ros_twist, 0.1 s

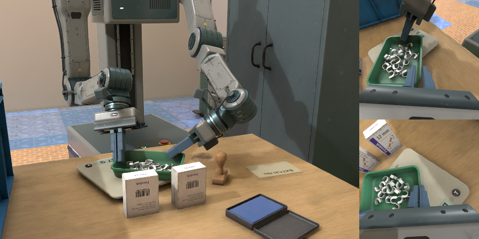R 564 -294 48, 51 -22 -83, -62 -77 -17, 2. L 601 -159 49, -42 -69 -59, -76 62 -17, 15. Camera 1373 -608 390, -82 50 -27, 52 85 0

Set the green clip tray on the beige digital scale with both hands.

right_twist: {linear: {x: 0.000, y: 0.000, z: 0.000}, angular: {x: 0.00, y: 0.00, z: 0.00}}
right_gripper: {position: 0.003}
left_twist: {linear: {x: 0.013, y: 0.019, z: 0.027}, angular: {x: 0.00, y: 0.00, z: 0.00}}
left_gripper: {position: 0.015}
